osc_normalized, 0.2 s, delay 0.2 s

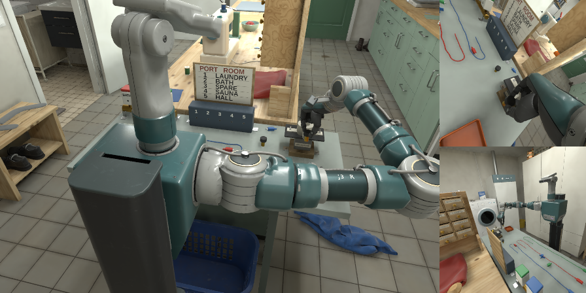R 500 -322 1025, 1 0 -100, 82 58 1, 11, tips 16 29 124, 15 65 125, 7 45 63, -10 43 56, -22 42 51. Base. Camera -380 -223 1558, 80 18 -58, 22 -97 0

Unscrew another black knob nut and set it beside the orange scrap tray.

[-0.113, 0.063, -0.224, -0.005, -0.003, -0.150, 1.00, 0.000, 0.000, 0.000, 0.000, 0.000, 0.000, 0.000, 0.000, 0.000, 0.000, 0.000, 0.000, 0.000, 0.000, 0.000, 0.000, 0.000, 0.000]
